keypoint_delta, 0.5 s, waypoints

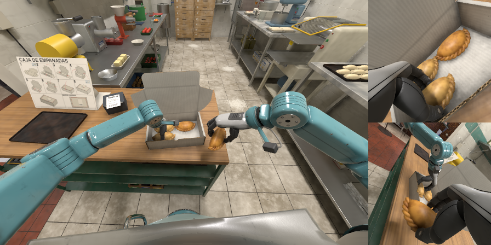R 130 385 259, -9 99 6, -86 -10 49, 41, tips 15 18 125, 21 75 126, 4 74 124. L -103 515 347, 3 96 -27, 9 -28 -96, 42, tips 15 -19 124, 21 -76 125, 4 -76 125. Base. Camera 557, 0 76 65, 100 0 0

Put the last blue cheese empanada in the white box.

R500499500488499507513502492t501509498i500496500m500496499 L501516492497516541500497515t501492499i500504499m500503499 B500500500
